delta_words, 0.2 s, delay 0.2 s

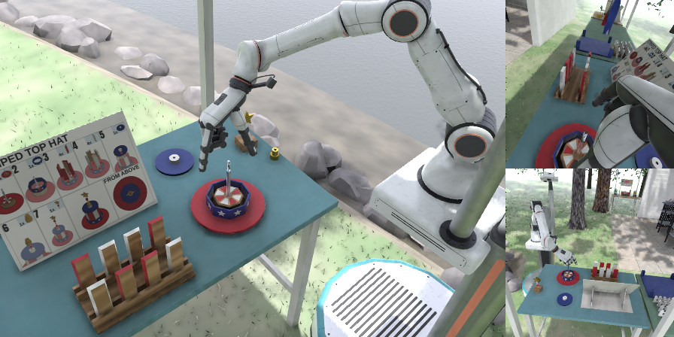R -34 857 971, 17 93 -33, -88 0 -48, 95, tips 22 -13 176, 21 146 177, 9 62 105, -14 57 94, -30 55 84. Base. Camera 1857, 3 68 74, 100 -4 0

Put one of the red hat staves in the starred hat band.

R up 42 close 1t500500500i500500500m500500499r500500500l500500500 B500500500
